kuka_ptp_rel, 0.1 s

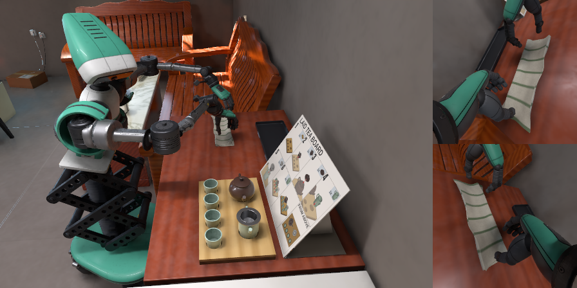R joints 104 18 -92 86 70 -54 33, 587 96 68, 1 2 -100, 74 67 2, 55, tips 15 12 125, 21 82 125, 4 82 125, -13 82 122, -27 84 109. L joints 99 71 -87 95 101 -53 -22, 585 294 66, 1 0 -100, -74 67 -1, 55, tips 15 -12 124, 21 -82 126, 4 -82 126, -12 -82 122, -27 -85 109. Torso joints 151. Base. Camera 520 -1151 803, 2 84 -55, 100 -5 -4

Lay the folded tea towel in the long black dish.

R: PTP_REL {A1 -0.64, A2 0.06, A3 0.93, A4 -0.94, A5 3.25, A6 0.35, A7 -6.61}
R: GRIP(55.2)
L: PTP_REL {A1 -0.60, A2 -0.62, A3 0.87, A4 -1.41, A5 2.76, A6 -1.88, A7 -5.57}
L: GRIP(54.8)
